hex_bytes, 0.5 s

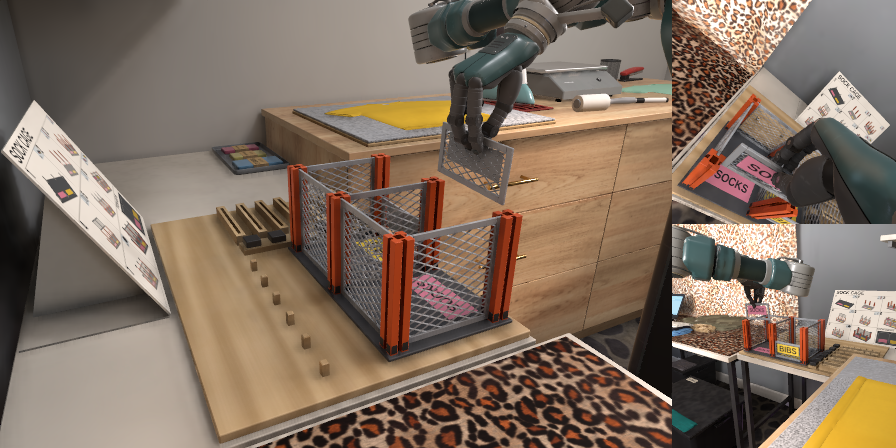R 185 153 646, -9 100 3, -92 -7 -39, 0, tips 15 39 123, 24 51 125, 6 52 125, -10 43 56, -22 42 51. Base. Camera 401, 0 39 92, 100 1 0

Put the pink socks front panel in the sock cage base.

82281287A80780B7E0FFF800800800800800800800800800800800800800800800800800800
